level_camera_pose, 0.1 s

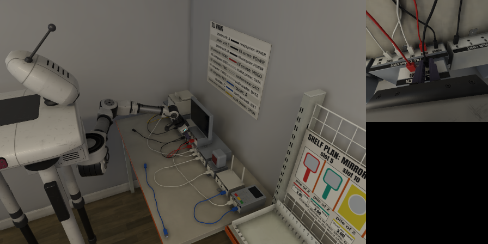R 28 946 1285, 39 91 17, -41 0 91, 12. Base. Camera 1850, 0 55 84, 100 0 0
R507736571539591517459500591012 B500500500

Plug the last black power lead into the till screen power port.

R509736572540590517459501591000
